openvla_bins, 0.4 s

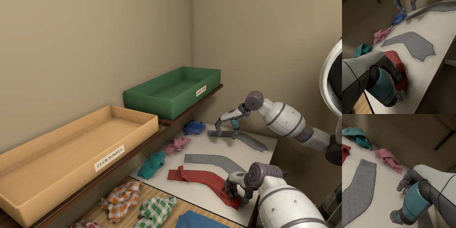R 315 116 1241, 2 91 42, -84 -21 50, 60, tips 21 18 153, 30 98 155, 5 98 154. L 284 355 926, 3 90 44, 46 38 -80, 28, tips 22 -37 151, 30 -83 154, 6 -87 153. Base. Camera 1518, -5 -91 -41

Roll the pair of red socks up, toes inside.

128 128 128 128 128 128 128 128 128 128 128 128 128 128 128 128 126 128 131 128 128 128 32 129 124 128 128 132 127 128 131 128 128 128 128
